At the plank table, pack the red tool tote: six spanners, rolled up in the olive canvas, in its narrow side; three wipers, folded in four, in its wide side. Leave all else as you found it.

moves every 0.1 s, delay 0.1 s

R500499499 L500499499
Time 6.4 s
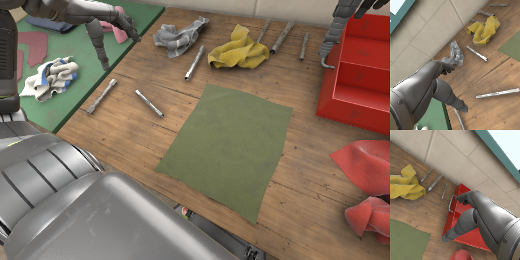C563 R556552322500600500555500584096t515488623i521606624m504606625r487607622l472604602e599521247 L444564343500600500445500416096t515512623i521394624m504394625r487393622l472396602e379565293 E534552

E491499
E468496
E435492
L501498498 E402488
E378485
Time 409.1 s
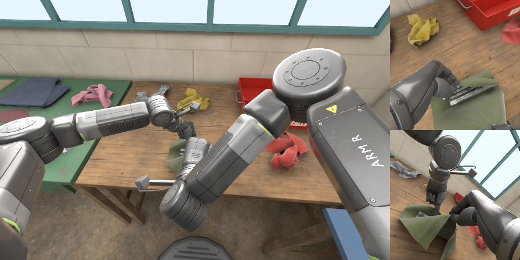C549 R501608322511584553518445582000t514541625i521551626m504550626r487547621l473549609e548541309 L500629344535585461481466408000t508456622i517448624m507455563r490457556l478458551e407574306 E504546

hold
hold
hold
L500499498498500501500
L500499497494500501500
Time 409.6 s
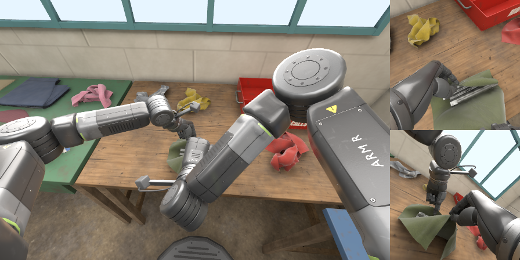C549 R501609322511584553518445582000t514541625i521551626m504550626r487547621l473549609e548541309 L500629344535585461481466408000t508456622i517448624m507455563r490457556l478458551e407574306 E504546

L501498496491500502500
L501498494488500502500
L501498494487500503500
R500499498 L500499495486500503500
R500501496 L500499495486500503500
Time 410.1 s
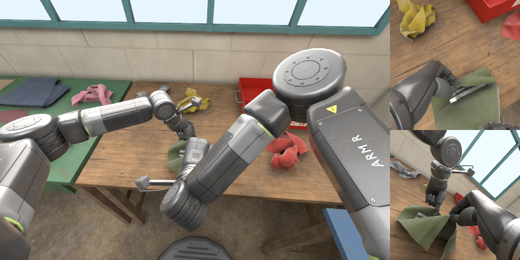C549 R501609322511584553518445582000t514541625i521551626m504550626r487547621l473549609e548541308 L500629342533578447483450415000t508456622i517448624m507455563r490457556l478458551e410573308 E504546

R500502495e494500499 L500500494486500503500t508495499
R500501496e495498499 L500500495488500502500
R500500497e496498499 L500500496491500502500
Re497499499
R501499498
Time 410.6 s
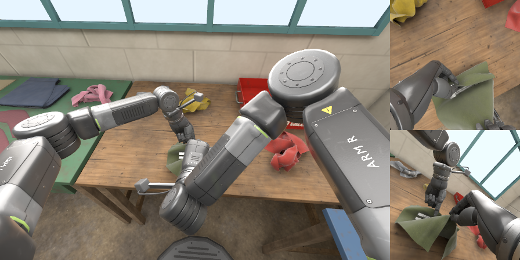C549 R501610321511584553518445582000t514541625i521551626m504550626r487547621l473549609e546541308 L499629340530566431486432428000t508456622i517447624m507455563r490457556l478458551e416574310 E504546

L501498499500500500500
hold
L501499499
hold
hold
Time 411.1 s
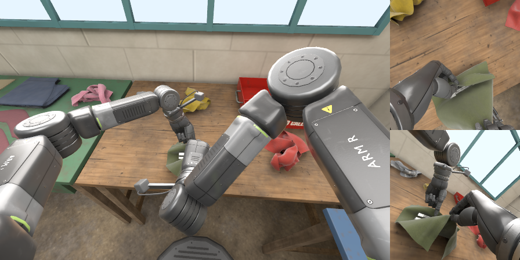C549 R501609321511584553518445582000t514541625i521551626m504550626r487547621l473549609e546540308 L499629339529565430486431429000t508456622i517447624m507455563r490457556l478458551e416574311 E504546

hold
hold
hold
hold
hold
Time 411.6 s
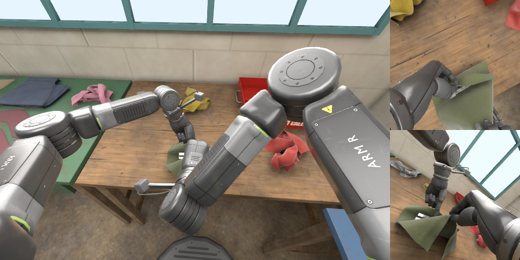C549 R501609321511584553518445582000t514541625i521551626m504550626r487547621l473549609e546540308 L499629339529566430486431429000t508456622i517447624m507455563r490457556l478458551e416574311 E504546

Li500505498
L501497498499500500500t508497500i500504499
L501496498t508500501i500501500m500500502r500501502l500501501
L502496498t507505502i499497500m500501507r500502507l501501503
L502496498t506510502i498492501r500502506l501502507
L503495498499500501500t504506501i499496500m499501508l500501505
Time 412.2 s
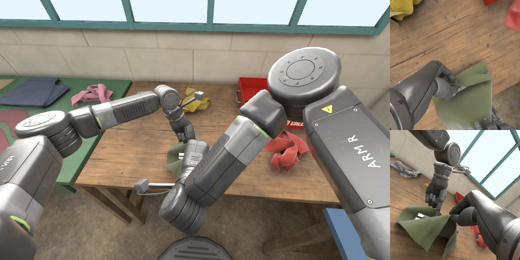C549 R501609321511584553518445582000t514541625i521551626m504550626r487547621l473549609e546540308 L500628339529565430486430430000t511459623i517445625m507456565r490459558l478459552e416573311 E504546

L503496501499501501500t502509501i499492501r500500502
L503498505499501501500t501504500i500497500r500500502l500500502
L503499508499502502500t500507500i499493500m500500502
L504499510500502503500t500502500i500499500r500500502
L504502511500502502500t500505500i500494500r500500502l500500501
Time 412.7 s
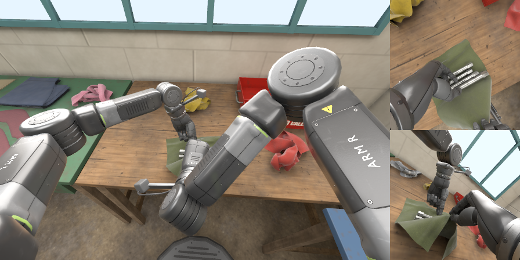C549 R501609321511584553518445582000t514541625i521551626m504550626r487547621l473549609e546540308 L501627341527564428486429431007t515470624i516437625m506457574r490460564l478461558e420573312 E504546

L503505510t500502500i500498500
L503508510500501501500t500504500i499496500
L503510510l501500501e513500503
L503513507
L501514504i500499500
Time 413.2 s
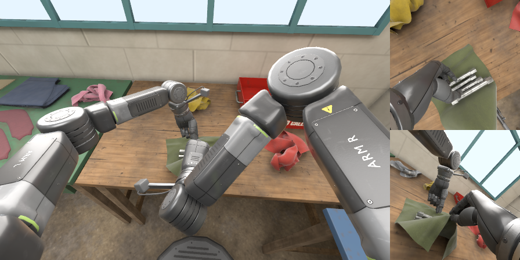C549 R501609321511584553518445582000t514541625i521551626m504550626r487547621l473549609e546540308 L502631347523564427486428432015t515475624i515432625m506457575r490460566l478461559e427573314 E504546

L501513500
L500509499
L501504499
L500501499
hold
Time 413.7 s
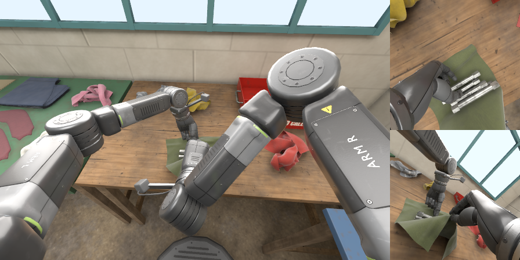C549 R501610321511584553518445582000t514541625i521551626m504550626r487547621l473549609e546540308 L502637348524565427486428432016t515475624i515431625m506457575r490460566l479461560e429576314 E504546

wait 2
L501498498t500502500i500498500
L500498496t500503500i500497500
L500497494t500504500i500496500
L499497492t500502500i500498500
L499497491t500504500i500496500
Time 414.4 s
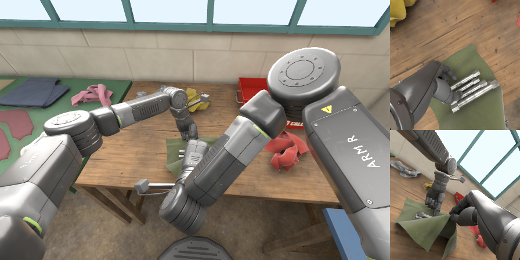C549 R501610321511584553518445582000t514541625i521551626m504550626r487547621l473549609e546540308 L502636347524565427486428432020t515478624i515428625m506457574r490460566l479461560e427576313 E504546

L499497491t500502500i499498500
R501499498 L499497492t500504500i499496500
R501500497 L499498493t500502500i500498500
R500500497 L500498493t500504500i500497500
R500501496e495499499 L500498492t500502500
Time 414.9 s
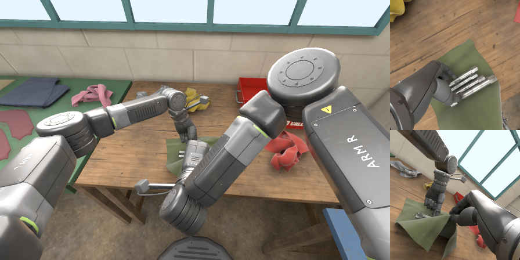C549 R501610321511584553518445582000t514541625i521551626m504550626r487547621l473549609e546540308 L501636343524565428486428432027t515482624i515424625m506457574r490460566l479461560e424576313 E504546

R500501496e493498498 L499498492t500503500i500496500
R500501495e493498498 L499498492
R500500495e495497499 L500499492t500502500i500497500
R500501495e495500499 L500499492t500503500i500497500
R500501496e495498499 L500499492
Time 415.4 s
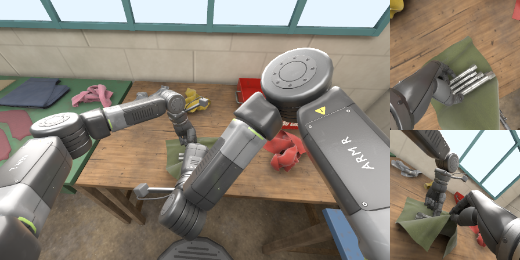C549 R501611319511584553518445582000t514541625i521551626m504550626r487547621l473549609e543540308 L500635340524565428486429431032t515486624i515419625m506457574r490460566l479461560e421576312 E504546

R500500496e496499499 L500498493
Re497500499 L500499494i500499500
R501500497 L500499495
hold
Li500501500
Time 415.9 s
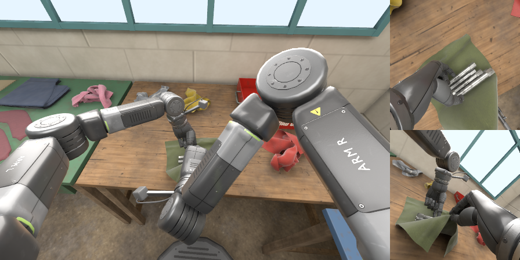C549 R500612318511584553518445582000t514541625i521551626m504550626r487547621l473549609e541540308 L500635337524565428486429431036t515488624i515416625m506457574r490460566l479461560e420576311 E504546

L501499498i500502500
hold
Li500502500
L501498500
L501497502501500500500
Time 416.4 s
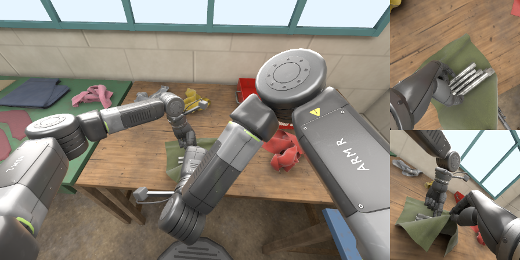C549 R500612318511584553518445582000t514541625i521551626m504550626r487547621l473549609e541540307 L500635337524565428486428432036t515488624i515417625m506457574r490460566l479461560e419576311 E504546

L502494504502500500500t501502500i499500500
L503492507504500499500i500499500
L503491511505502499500t500502500i500498500
L502492512506505499500
L503493512507508499500
